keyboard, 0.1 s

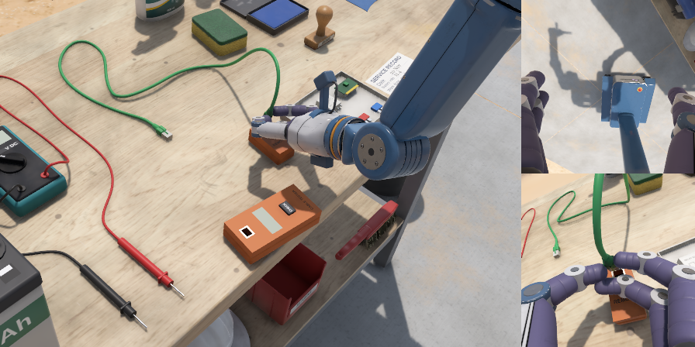R 70 606 680, -59 45 67, 80 23 55, 0, tips 0 -9 131, 12 13 134, -12 -6 125. L 77 448 -6, 0 100 0, -7 0 100, 126, tips 0 75 145, 12 -74 147, -12 -74 147. Camera 663, 7 73 68, 100 -10 0

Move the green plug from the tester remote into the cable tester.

R> a2 r4 s6 k2 q2 l2
